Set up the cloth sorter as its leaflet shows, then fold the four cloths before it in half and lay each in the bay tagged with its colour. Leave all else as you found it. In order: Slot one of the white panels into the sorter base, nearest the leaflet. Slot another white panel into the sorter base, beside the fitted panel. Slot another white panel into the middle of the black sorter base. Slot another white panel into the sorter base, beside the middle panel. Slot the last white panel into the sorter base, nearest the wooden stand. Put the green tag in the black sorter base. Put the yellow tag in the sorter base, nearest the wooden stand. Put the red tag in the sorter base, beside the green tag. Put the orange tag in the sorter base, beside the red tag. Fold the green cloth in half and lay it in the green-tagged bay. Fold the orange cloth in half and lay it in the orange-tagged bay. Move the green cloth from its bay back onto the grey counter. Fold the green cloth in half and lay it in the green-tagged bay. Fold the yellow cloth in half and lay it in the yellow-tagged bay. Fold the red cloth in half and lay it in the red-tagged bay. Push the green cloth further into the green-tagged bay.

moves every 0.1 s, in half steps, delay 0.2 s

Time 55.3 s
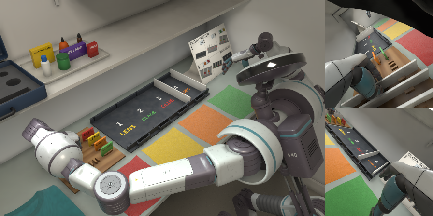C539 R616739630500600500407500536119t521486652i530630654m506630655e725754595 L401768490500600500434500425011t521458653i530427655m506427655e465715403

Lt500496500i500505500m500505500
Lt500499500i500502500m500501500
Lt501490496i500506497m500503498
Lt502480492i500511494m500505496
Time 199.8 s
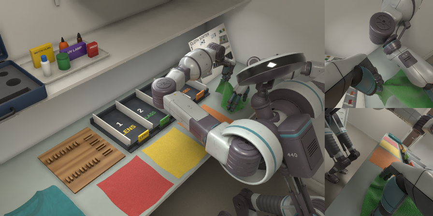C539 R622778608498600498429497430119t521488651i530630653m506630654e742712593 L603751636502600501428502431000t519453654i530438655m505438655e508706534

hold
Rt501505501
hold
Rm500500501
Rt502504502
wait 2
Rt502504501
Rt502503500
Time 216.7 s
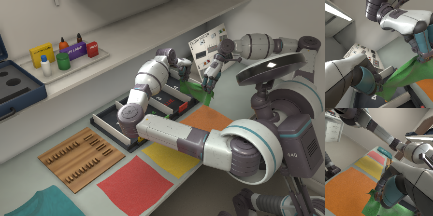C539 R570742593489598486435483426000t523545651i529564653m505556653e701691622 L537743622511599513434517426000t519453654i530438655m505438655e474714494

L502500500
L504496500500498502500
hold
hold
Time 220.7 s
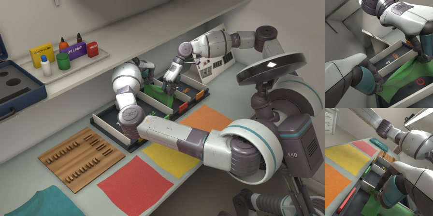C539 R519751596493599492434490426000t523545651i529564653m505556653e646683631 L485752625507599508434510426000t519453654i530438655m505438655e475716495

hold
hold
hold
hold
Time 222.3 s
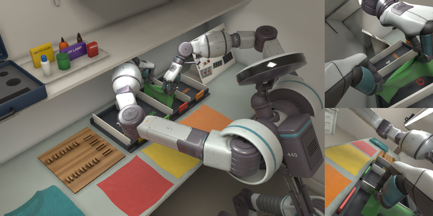C539 R519751596493599492434490426000t523545651i529564653m505556653e646683631 L485752625507599508434510426000t519453654i530438655m505438655e475716495

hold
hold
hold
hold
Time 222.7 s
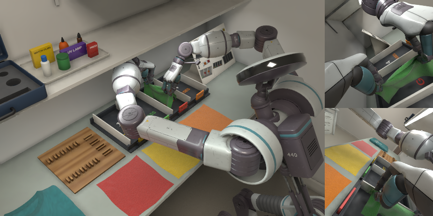C539 R519751596493599492434490426000t523545651i529564653m505556653e646683631 L485752625507599508434510426000t519453654i530438655m505438655e475716495

L500500500498500500500
R496504496502500500500 L496504498
R494508492 L494508494
R490512486502500498500 L488514488498500502500
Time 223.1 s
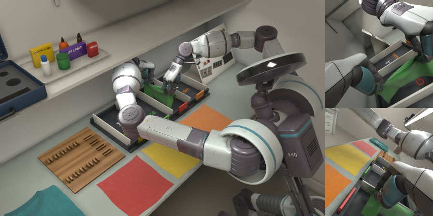C539 R518751596493599492434490426000t523545651i529564653m505556653e646683631 L485752625507600507434510426000t519453654i530438655m505438655e475716495

R486516482502500498500 L484516486498500504500
R480518478504500496500 L480518482496500504500e492496486
R478522476504500496500 L478520478496500504500
R476518472504500498500 L476518476
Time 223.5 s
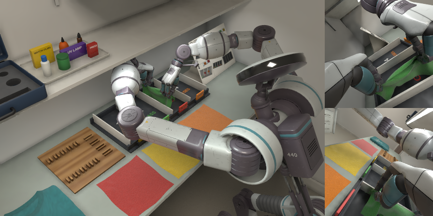C539 R516754593494600494434492425000t523545651i529564653m505556653e643682631 L483755622505600506434508426000t519453654i530438655m505438655e474717493

R476516472504500498500 L474516474498500502500
R474510470 L472512472496500502500
R474508470502500498500 L474508472
R474508470 L472508472498500502500
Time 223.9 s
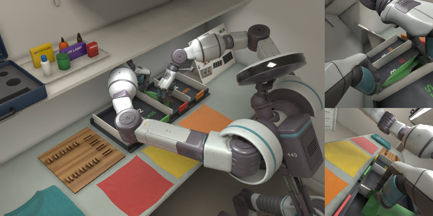C539 R511758588497600497434495425000t523545651i529564653m505557653e636681630 L478759617503600504434505425000t519453654i530438655m505438655e472718489

R472510470502500498500 L472508472e488496476
R472512470 L474512472498500502500
R474514472502502498500 L474516474498500502500
R476520474 L474520476498500502500
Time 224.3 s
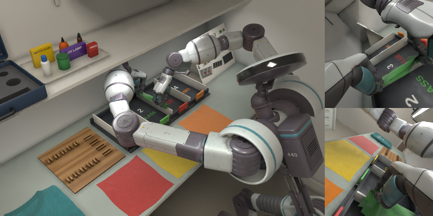C539 R505760581498600498434497425000t523545651i529564653m505557653e628679628 L472760611502600502433503425000t519453654i530438655m505438655e470718484

R478522474502500500500 L476522478498500502500
R480526476e474536500 L478526478498500502500e494506490
R480526476502500500500e482572508 L480528478498500502500e494510482
R482530478e488594510 L480528480e494514482
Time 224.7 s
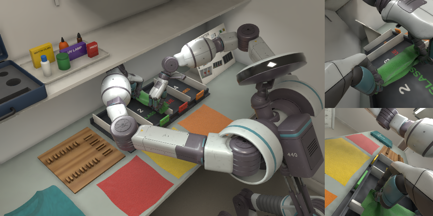C539 R501764576500600499434499425000t523545651i529564653m505557653e620679626 L467765605501600501434501425000t519453654i530438655m505438655e469720480

R484532480e490604508 L482532482e494514484
R486526484e494610504 L484528486
R492520492e498606500 L488524488
R496510498e504564500 L494514494
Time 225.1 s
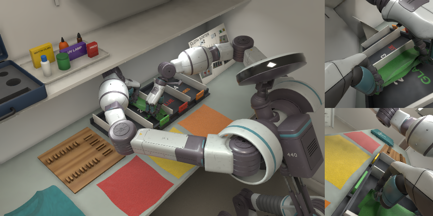C539 R497770571500600500434500425000t523545651i529564653m505557653e617696628 L463771601500600500434500425000t519453654i530438655m505438655e467722476

Re502524500
hold
hold
hold
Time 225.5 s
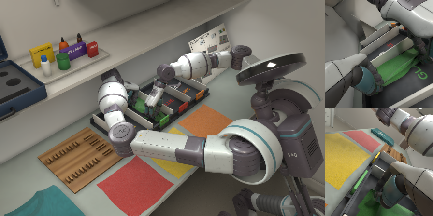C539 R496772571500600500434500425000t523545651i529564653m505557653e617711628 L462774599500600500434500425000t519453654i530438655m505438655e467724474

hold
Rt501516495i500489495m501496497 Lt506470488i498517492
Rt500509497i500496498m501504499 Lt504481493i499507497m501502498
Rt499497501i501508501m500512501 Lt503500498i499490501m501489500
Rt499490503i501515502m500522503 Lt503512499i499488499m501481501
Rt499488503i501516502m501519502 Lt503515499i499483500m501483500
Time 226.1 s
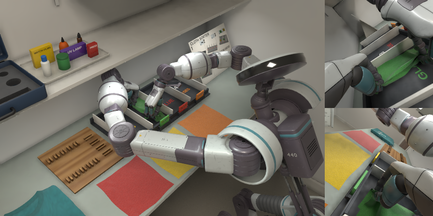C539 R496772571500600500434500425000t522546651i529566653m505559653e617711628 L462774599500600500434500425000t519452654i530437655m505437655e467723475

Ri500511501m501514501 Lt501514501i500485500m500489500
Ri500504500m500505499 Lt500506500i500492500m500497499
Rt500499500m500502500 Lt500501501
Ri500499500
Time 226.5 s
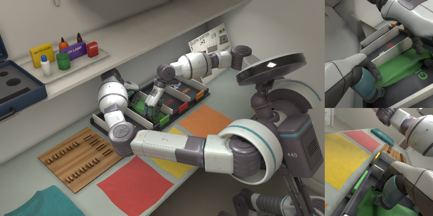C539 R496772571500600500434500425026t521535653i530582655m506581655e617711628 L462774600500600500434500425026t522465653i529419655m506419655e467723475

hold
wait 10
R500496500 L500494500
R500490500e498482500 L500490500
R500482500e498470500 L500482500
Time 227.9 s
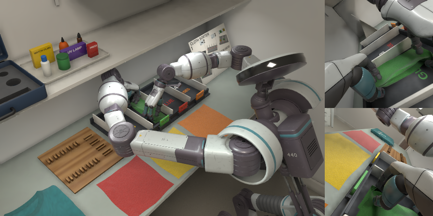C539 R496772571500600500434500425026t521534653i530581655m506582655e617711628 L462773599500600500434500425027t522466654i529419654m506419654e467723475

R500476500e498468500 L500478500
R502472500 L500472500
R502468500 L500468500
R500462502e500468500 L500460500
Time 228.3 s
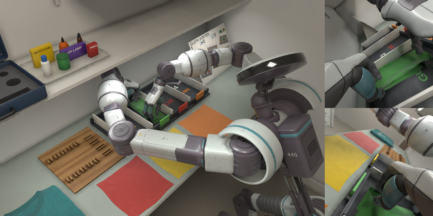C539 R496768571499600500434500425026t521534653i530581655m506582655e617706628 L462769599500600500433500425027t522466654i529419654m506419654e467722475

R500456500e498452498 L500454500
R500456500e498464498 L500456500
R500462498e498476498 L500462500
R500476500e502490500 L500476500
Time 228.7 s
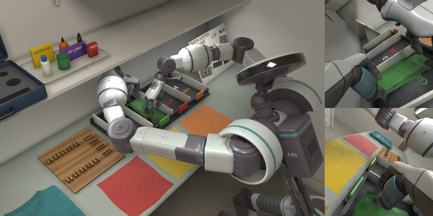C539 R496759571499600500434500425026t521534653i530581655m506582655e617699628 L462761600500600500434500425027t522466654i529419654m506419654e466718475

R498484502e502492500 L500484500
R500494500 L500494500
hold
hold
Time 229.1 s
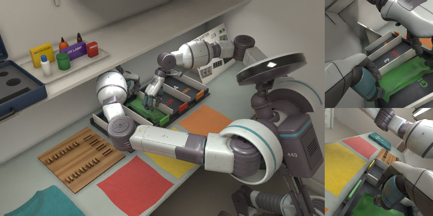C539 R496755571499600500434499425026t521534653i530581655m506582655e617695628 L462756599500600500433500425027t522466654i529419654m506419654e466715475

hold
B496500500
B484499500
B471499500
B466499500
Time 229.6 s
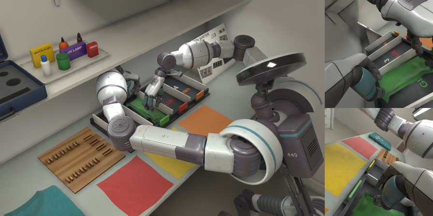C539 R496755570500600500434500425026t521534653i530581655m506582655e617695627 L463756599500600500434500425027t522466654i529419654m506419654e467715475

B474499500
R500500500
hold
hold
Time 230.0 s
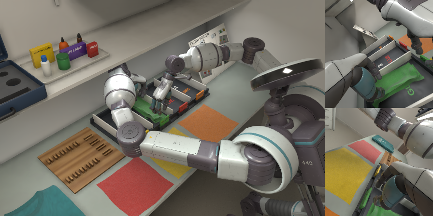C539 R507753561499600500434500425026t521534653i530581655m506582655e626695619 L473754590499600501433500425027t522466654i529419654m506419654e476715467

hold
hold
hold
hold
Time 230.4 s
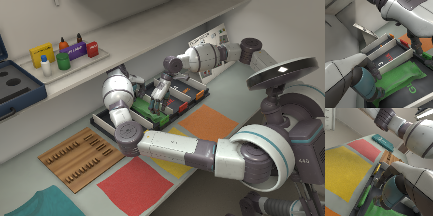C539 R505755563500600500434500425026t521534653i530581655m506582655e626695620 L471757592500600500434500425027t522466654i529419654m506419654e475715467

hold
hold
hold
R514498498 L512498496
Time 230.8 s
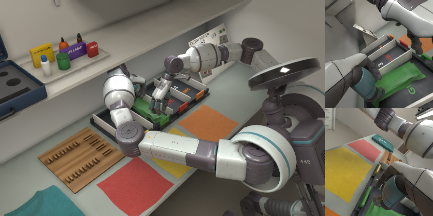C539 R505755563500600500434500425026t521534653i530581655m506582655e626695619 L471756591500600500434500425027t522466654i529419654m506419654e476715467

R528498502 L524498494
R546498504 L536500494
R560496506 L548498492
R574494504 L560498488
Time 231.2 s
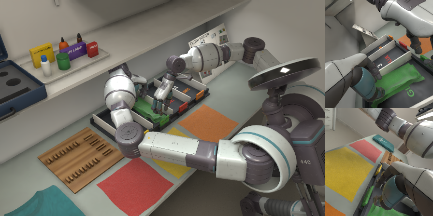C539 R509754563499600500434500425026t521534653i530581655m506582655e629695620 L475756591500600500434500425027t522466654i529419654m506419654e475716466

R584492505 L568496486e494502482
R590494507e584502511 L572498486e494496482
R590496507e588504509 L574498486
R590498507e586506505 L572498486
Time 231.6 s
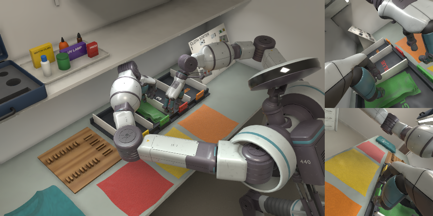C539 R525753564499600500434499425026t521534653i530581655m506582655e643693623 L488756589500600500434500425027t522466654i529419654m506419654e474717462

R590496507e586506501 L572498486
R590498509 L572498486
R590502509 L574498486
R590506511 L572498486
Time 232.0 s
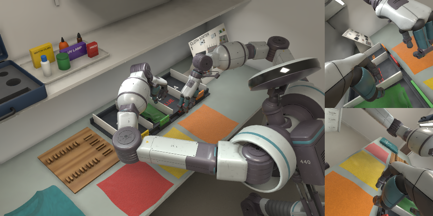C539 R544752566499600500434499425026t521534653i530581655m506582655e663695625 L503755586499600500434500425027t522466654i529419654m506419654e473716459

R590506511 L572498486e500494500
R590510511 L572498488
R588512511e588518477 L572496486
R588514513e590520475 L572500486
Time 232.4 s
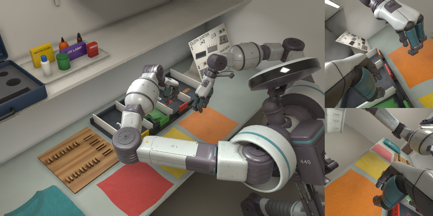C539 R563753568499600500434499425026t521534653i530581655m506582655e683696623 L519755584500600500434500425027t522466654i529419654m506419654e473716459

R588516515 L572498488
R588520513e590504465 L574508488e504504516
R586514515500500498500 L572504494e506492518
R588516513 L568522496
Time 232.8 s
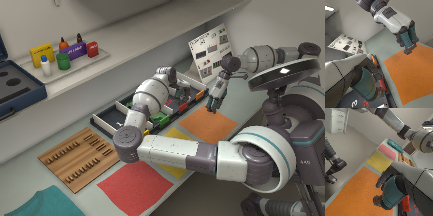C539 R582757571499600500434499425026t521534653i530581655m506582655e704699618 L534755582500600500434500425027t522466654i529419654m506419654e473716460

R588518513 L562538502
R586516513 L556544510502500498500
R586516513 L550550512
R578514510 L542548512
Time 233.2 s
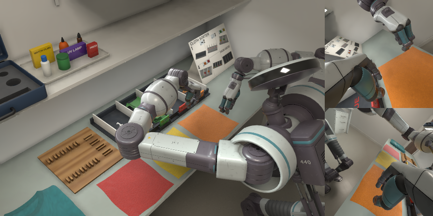C539 R601760574499600500433499425026t521534653i530581655m506582655e724701608 L548760582500600500434500425027t522466654i529419654m506419654e475716465

R564512510 L534540512
R548510508 L524532508e508512514
R534508506 L518522506
R518504502 L510510504
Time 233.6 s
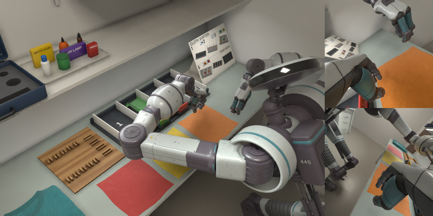C539 R616763576499600500434499425026t521534653i530581655m506582655e741705596 L557769585500600501434501425027t522466654i529419654m506419654e478722471

hold
L498500500
hold
hold
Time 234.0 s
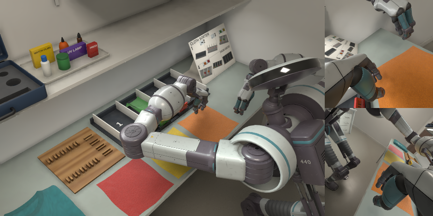C539 R620764577500600500434500425026t521534653i530581655m506582655e745706592 L559771585500600501434501425027t522466654i529419654m506419654e479723472

hold
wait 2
Re498510500 Le500500500
hold
R500498502
